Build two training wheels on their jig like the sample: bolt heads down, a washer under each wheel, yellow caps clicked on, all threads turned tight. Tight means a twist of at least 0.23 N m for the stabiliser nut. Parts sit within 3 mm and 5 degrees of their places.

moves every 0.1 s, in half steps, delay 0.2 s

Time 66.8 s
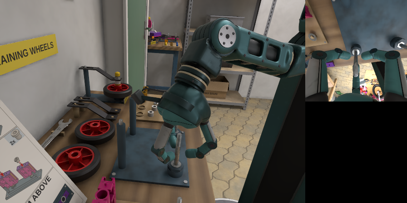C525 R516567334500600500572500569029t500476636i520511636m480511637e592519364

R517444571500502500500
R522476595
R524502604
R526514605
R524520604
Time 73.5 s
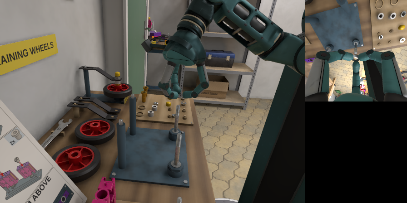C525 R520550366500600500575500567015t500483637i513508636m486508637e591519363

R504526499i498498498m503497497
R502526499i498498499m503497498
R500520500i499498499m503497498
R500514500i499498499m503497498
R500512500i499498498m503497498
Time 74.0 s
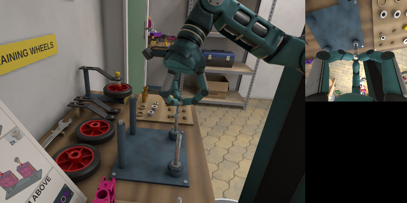C525 R520555366500600500575500567015t500483637i513508636m486508637e594519363

R500510500i498498498m503497498
R500506500i498498499m503496498
R500502500i498498499m503496498
Ri498498499m503496498
Ri498498498m503496498
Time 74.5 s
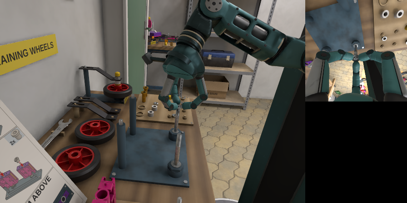C525 R520558366500600500575500567015t500483637i513508636m486508637e595519362

R500504500i498498498m503496498
R500524500m503496498
R500546500i499498499m503496498
R500556500i499498499m503496498
R500558500i499498499m503496498
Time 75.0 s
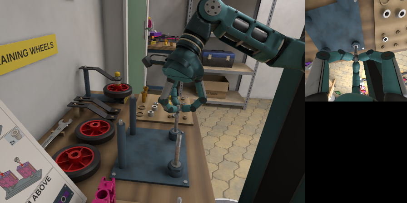C525 R520561366500600500575500566015t500483637i513508636m486508637e595519362

R500556500i499498499m503496498
R500554500i498498498m503496497
R500538500i498498498m503496497
R500520500i498498498m503496497
Ri498498498m503496497
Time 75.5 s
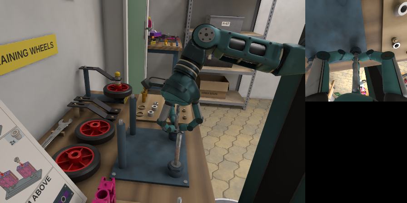C525 R520576366500600500575500567015t500483637i513508636m486508637e597519362

Ri498497498m503496497
Ri497497498m504496497
Ri497497498m504496498
Ri497497498m504496498
Ri497497498m504496498
Ri498498498m503497498
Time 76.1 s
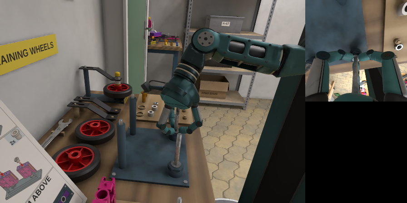C525 R520577366500600500575500567015t500483636i513508636m486508636e597519362

Rt500501499i499499499m501499499
Rt500499500i501500500m499500500
Rt500498500i501501500m499501500
Rt500497500i502501500m498501500
Rt500497500i503502500m497502500
Rt500494500i506503500m493504500
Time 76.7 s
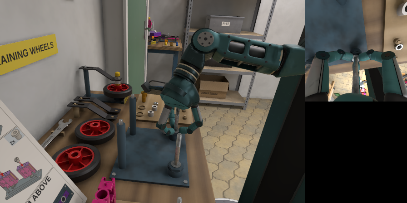C525 R520577366500600500575500567017t500482636i514508636m486508636e597519362

Rt500491501i508505500m489506500
Rt500491501m493504500
Rt500492501
Rt500499500
Rt500502500
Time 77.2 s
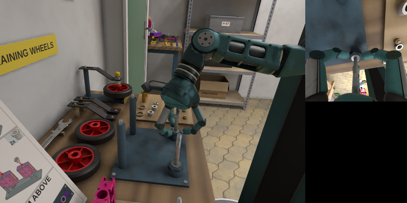C525 R520577366500600500575500567037t500472637i522513636m476514636e597519362

hold
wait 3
R500496500
R500476500
R502454499
R500428500
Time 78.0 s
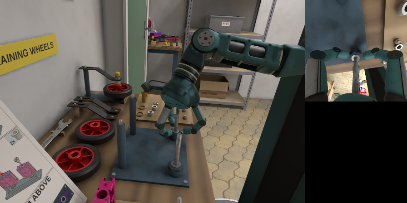C525 R520576366500600500575500567038t500472637i523513636m476514636e597519362

R496412498499498498500
R476406491499496498500
R453414480500494500500
R424440465
R405468455499496498500
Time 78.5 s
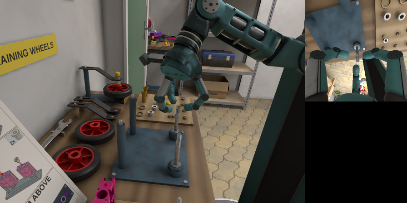C525 R517556365500600500573500568038t500472637i523513636m476514636e593519363

R396488451499496498500
R394496452500496500500
R394500452500496500500
R394500452498496501500
R394500452500496503500
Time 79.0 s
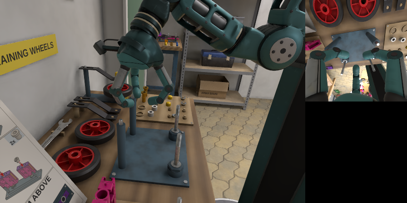C525 R492550353501600500571499571038t500472637i523513636m476514636e568516364

R395504453500496503500
R401520454500494503500
R412542460
R444570475498496501500
R474588488498496501500
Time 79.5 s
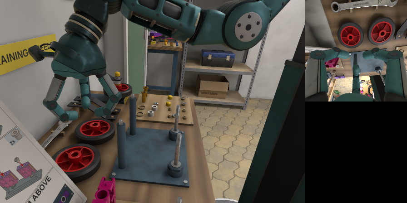C525 R466552341501600500568499574038t500472637i523513636m476514636e544505360

R494584500
R500566503
R501538504500500503500
R501516502
hold
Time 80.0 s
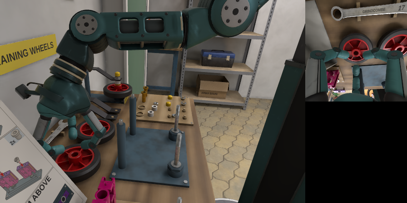C525 R460570338501600500566499575038t500472637i523513636m476514636e536499358

hold
hold
R501516502
R503530500500498500500
R502532499
R499526498
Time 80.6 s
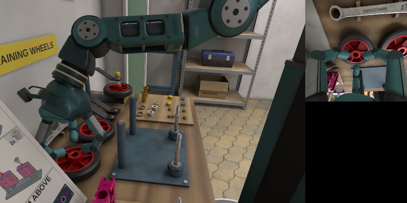C525 R460572338500600500566500575038t500472637i523513636m476514636e536499358

hold
R500506500
hold
hold
Rt500503499i498499500m502499500
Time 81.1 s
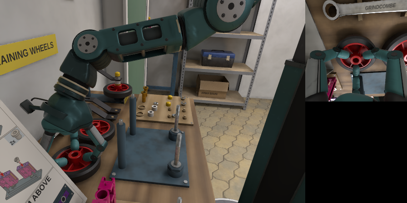C525 R460578338500600500565500576038t500472637i523513636m476514636e533497358

Rt500505499i496498500m504498500
Rt500505500
Ri496498500m504498500
Rt500503500i496498500m504498500
Rt500500499i496498500m504498500
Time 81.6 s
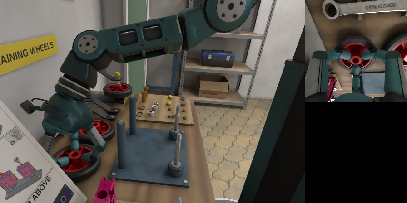C525 R460578338500600500565500576030t500477636i520511636m479512636e533497358

Rt500498500i496498500m504498500
Rt500500499i499499499m501499499
Rt500504498i495497496m505497496
Rt500506497i493496495m507496495
R500496500t500504498i495497497m505497497
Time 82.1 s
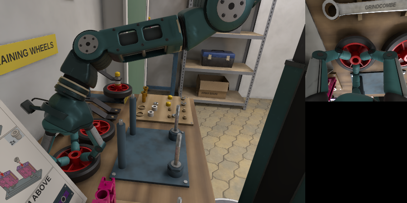C525 R460578338500600500565500576025t500477636i517510636m482510636e533497358

R500484500t500504498i494497497m506497497
R500472500
R500454500
R500436500i494496496m506497496
R500416500t500505497i492496495m507496495
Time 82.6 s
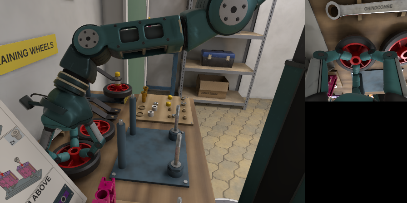C525 R460575338500600500565500576023t500479636i516509636m483510635e535498358

R503404500t500506497i491495495m508496495
R511398501i491495494m509495495
R527402498t500506497
R554422495
R583448491
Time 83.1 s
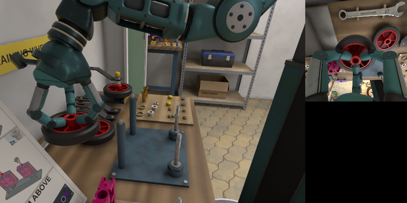C525 R462551338500600500566500576022t500479635i516509636m483510635e539501358

R601476491
R608494490
R611504490
R608506490499498498500
R607506491
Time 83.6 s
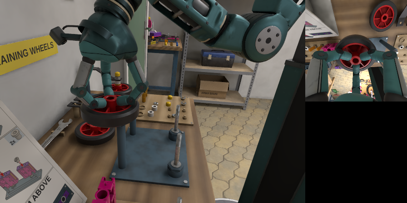C525 R485542336499600500566500575022t500479635i516509636m483510635e554511358

R606506490
R596508491
R581512493502498499500
R551522495
R523530499
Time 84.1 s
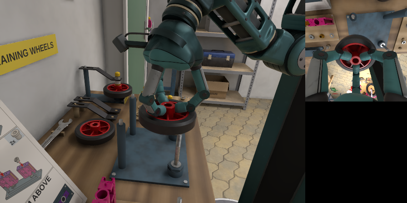C525 R511544334499600500565501576022t500479635i516509636m483510635e577518361

R506524500
hold
hold
Ri491496494m509496495
hold
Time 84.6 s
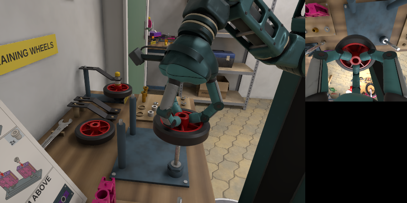C525 R516549334500600500564500577022t500479635i516509636m483510635e586519362

Ri491496494m509496495
Ri491496494m509496495
Ri491496494m509496495
R500500500i491496494m509496495
R499506498i490496494m509496495
R497512500i490496494m509497495
R498518501i490496494m509497495
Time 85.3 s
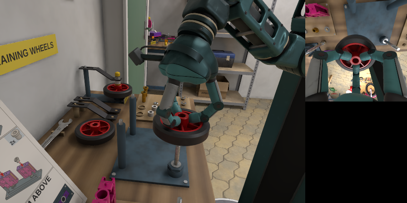C525 R516549334500600500564500577022t500479635i516509636m483510636e586519362

R500522500i490496494m509497495
R500532500i490496494m509497495
R500542500i490496494m509497495
R501552502i490496494m509497495
R500556500i490496494m509497495
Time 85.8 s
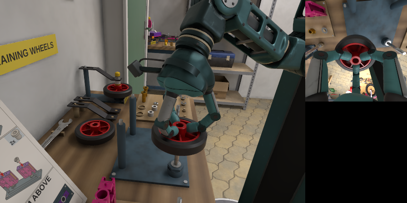C525 R516554334500600500564500577022t500479635i516509636m483510636e587519363

R500550500i490496494m509497495
R502538499t500506496i490497494m509497495
R502526499i490497494m509497495
R500516500i490497494m509497495
R500508500i490497494m509497495
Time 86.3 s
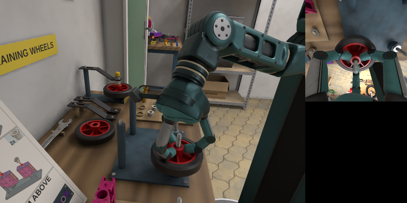C525 R516568334500600500564500576022t500479635i516509636m483510636e590519363

Ri490497494m509497495
Ri490497494m509497495
Ri490497494m509497495
Ri490497494m509497495
Ri490497494m509497495
Ri490497494m510497495
Ri490497494m510497495
Ri490497494m510497495
R501500502i490497494m510497495
R501502502i490497494m510498495
R501506502i490497494m510498495
R501506502i490497494m510498495
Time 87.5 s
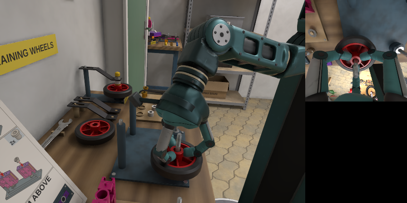C525 R516569334500600500564500577022t500479635i516509636m483510636e591519364

R500504500i490497494m510498495
Ri490497494m510498495
Rt500506497i490497494m510498495
Ri490497494m510498495
R500500500t500504497i492498495m508498496
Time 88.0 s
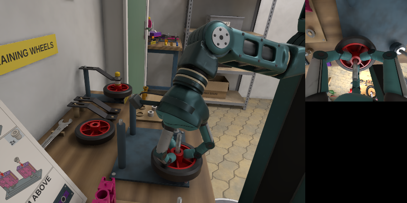C525 R516571334500600500564500577022t500479635i516509636m483510636e591519364

Rt500502499i497499499m503499499
Rt500499500i501500500m499500500
Rt500499500
Rt500498500i502501500m498501500
Rt500498500i502501500m498501500
Rt500495500i506503500m495503500
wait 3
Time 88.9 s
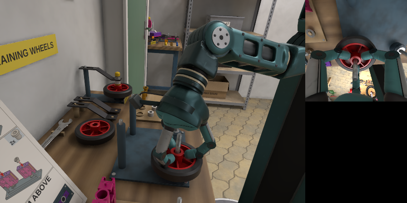C525 R516571334500600500564500577032t500474636i521512636m479512636e591519364

Rt500500501
hold
R500496500
R500480500
R500458500
R500436500
R498422501
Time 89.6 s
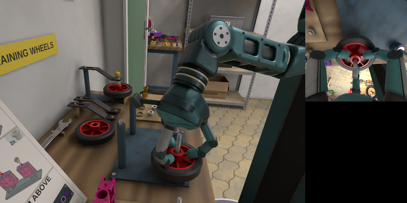C525 R516569334500600500564500577037t500473637i523513636m477513636e591519364

R485414510
R467418523
R441448539
R423484552
R413510558500502500500
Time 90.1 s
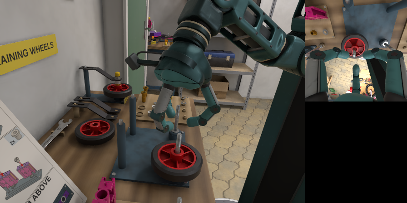C525 R513549336499600500564500576037t500473637i523513636m477513636e584519362

R412520561500502500500
R414522560
R414522560
R415524558
R414526557
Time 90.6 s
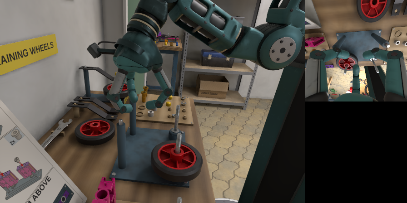C525 R492550351500600500565500576037t500473637i523513636m477513636e565515364

R414528557
R418534556
R438548544
R457560530
R481562514
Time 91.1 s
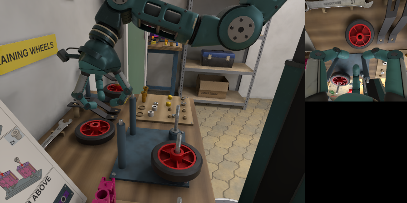C525 R469558366501600500565500576037t500473637i523513636m477513636e546506370

R495554504
R502534499
hold
hold
hold
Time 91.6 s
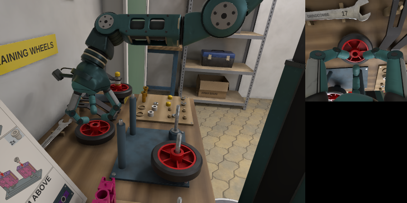C525 R464571370500600500565500576037t500473637i523513636m477513636e539501372

hold
R500516497
R499530496
R500534497
R499526498
R500516500
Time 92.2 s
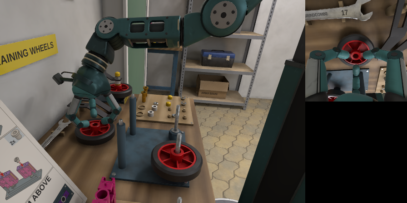C525 R464573369500600500565500576037t500473637i523513636m477513636e538501372

hold
hold
hold
Rt500506500i496498500m504498500
hold
hold
